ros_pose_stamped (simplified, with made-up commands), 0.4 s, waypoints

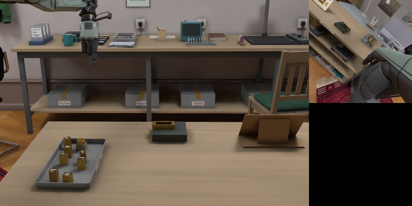R 503 515 189, -1 1 -100, 14 -99 -1, 83, tips 20 -13 147, 20 125 148, 8 53 89, -13 49 80. Base. Camera 825 -1101 550, -3 94 -33, 100 3 -1
pose: {position: {x: 0.5030, y: 0.5148, z: 0.1890}, orientation: {x: -0.998, y: -0.070, z: 0.003, w: 0.005}}
gripper: {position: 0.0830}
thumb: {thumb_x: 0.0195, thumb_y: -0.0131, thumb_z: 0.1475}
index: {index_x: 0.0200, index_y: 0.1251, index_z: 0.1484}
middle: {middle_x: 0.0082, middle_y: 0.0528, middle_z: 0.0894}
ring: {ring_x: -0.0133, ring_y: 0.0485, ring_z: 0.0797}
base: {forward: 0.0000, left: 0.0000, turn_left: 0.000}

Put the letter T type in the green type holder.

pose: {position: {x: 0.5813, y: 0.4872, z: 0.1746}, orientation: {x: -0.963, y: -0.262, z: 0.055, w: 0.023}}
gripper: {position: 0.0831}
thumb: {thumb_x: 0.0193, thumb_y: -0.0128, thumb_z: 0.1476}
index: {index_x: 0.0202, index_y: 0.1256, index_z: 0.1489}
middle: {middle_x: 0.0082, middle_y: 0.0528, middle_z: 0.0893}
ring: {ring_x: -0.0136, ring_y: 0.0483, ring_z: 0.0793}
base: {forward: 0.0002, left: 0.0000, turn_left: 0.000}
